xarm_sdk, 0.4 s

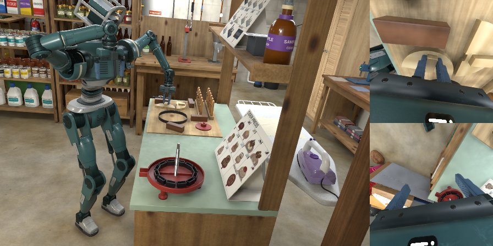R 372 -239 409, 0 0 -100, 26 97 0, 110. L 193 471 40, 9 -18 -98, 90 43 1, 23. Base. Camera 1373 -1185 798, -47 78 -41, 83 55 9
right.set_servo_cartesian([372.3, -238.9, 408.5, -179.8, -0.1, 165.0])
right.set_gripper_position(850)
left.set_servo_cartesian([193.2, 470.7, 39.8, 179.6, 11.7, 115.2])
left.set_gripper_position(181)
base.move(0.0, 0.0, 0.0)

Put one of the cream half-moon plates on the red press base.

right.set_servo_cartesian([372.3, -238.8, 408.6, -179.8, -0.1, 165.0])
left.set_servo_cartesian([199.4, 464.4, 92.3, 179.3, 11.9, 112.1])
left.set_gripper_position(0)
base.move(-0.1, 0.0, 0.0)
